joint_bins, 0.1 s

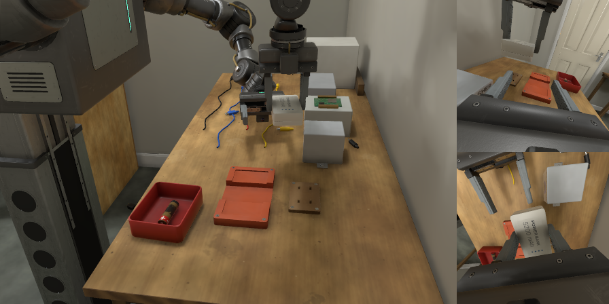R joints 111 -2 -108 94 -69 20 -91, 480 12 1011, 0 1 -100, 99 14 0, 57. L joints 59 49 -107 114 19 18 -126, 432 66 954, 18 -98 0, -98 -18 0, 80. Torso joints 748. Base. Camera 511 -753 1308, -18 86 -47, 98 18 -4

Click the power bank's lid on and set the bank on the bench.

125 130 121 113 129 131 115 110 128 129 128 128 128 129 128 185 128 128 128 128
